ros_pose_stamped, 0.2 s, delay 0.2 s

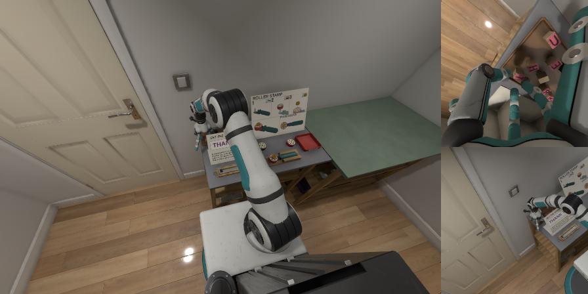R 678 124 57, -3 -6 -100, -29 -95 6, 31, tips 0 -24 146, 113 -36 129, 14 19 146, -14 19 146, -113 -37 129. Base. Camera 16 171 818, 59 -14 -80, -23 -97 0
pose: {position: {x: 0.6776, y: 0.1236, z: 0.0571}, orientation: {x: 0.988, y: -0.149, z: -0.009, w: 0.031}}
gripper: {position: 0.0309}
thumb: {thumb_x: 0.0000, thumb_y: -0.0236, thumb_z: 0.1463}
index: {index_x: 0.1126, index_y: -0.0364, index_z: 0.1292}
middle: {middle_x: 0.0139, middle_y: 0.0188, middle_z: 0.1462}
ring: {ring_x: -0.0139, ring_y: 0.0188, ring_z: 0.1462}
little: {little_x: -0.1129, little_y: -0.0370, little_z: 0.1290}
base: {forward: 0.0000, left: 0.0000, turn_left: 0.000}

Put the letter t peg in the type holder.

pose: {position: {x: 0.6793, y: 0.1202, z: 0.0529}, orientation: {x: 0.988, y: -0.148, z: -0.009, w: 0.031}}
gripper: {position: 0.0303}
thumb: {thumb_x: 0.0000, thumb_y: -0.0239, thumb_z: 0.1463}
index: {index_x: 0.1127, index_y: -0.0363, index_z: 0.1290}
middle: {middle_x: 0.0137, middle_y: 0.0185, middle_z: 0.1460}
ring: {ring_x: -0.0138, ring_y: 0.0184, ring_z: 0.1460}
little: {little_x: -0.1129, little_y: -0.0371, little_z: 0.1290}
